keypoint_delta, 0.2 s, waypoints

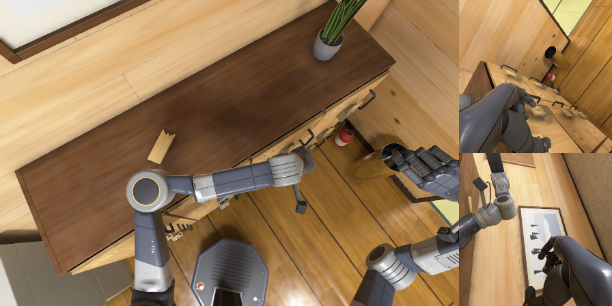R 368 495 155, -39 34 86, -83 -52 -17, 33, tips 15 14 110, 15 80 110, 6 44 74, -10 41 66, -22 39 60. L 201 757 177, -18 97 14, -93 -12 -34, 39, tips 15 -10 125, 15 -84 125, 6 -44 74, -10 -40 66, -21 -39 60. Camera 2035, 1 96 29, 100 -1 0

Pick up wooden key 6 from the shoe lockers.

R500500500496498499503502501t500500500m500500500r500500500l500500500 L500500500481498494518503507t500516500i500483500m500500500r500499500l499500499
